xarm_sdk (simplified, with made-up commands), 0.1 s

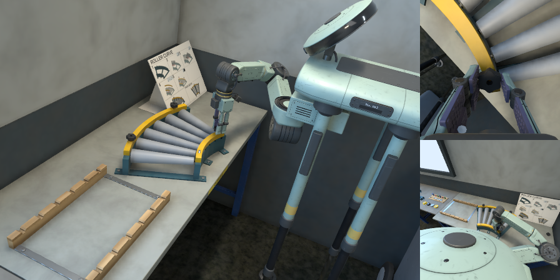R 494 10 906, 0 0 -100, 81 -58 0, 33. Base. Camera 73 1287 1668, 28 -80 -53, -90 -41 14
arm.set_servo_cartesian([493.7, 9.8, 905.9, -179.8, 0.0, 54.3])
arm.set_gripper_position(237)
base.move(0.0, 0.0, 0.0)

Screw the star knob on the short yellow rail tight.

arm.set_servo_cartesian([493.8, 9.8, 904.9, -179.8, 0.0, 23.3])
arm.set_gripper_position(167)
base.move(0.0, 0.2, 0.0)
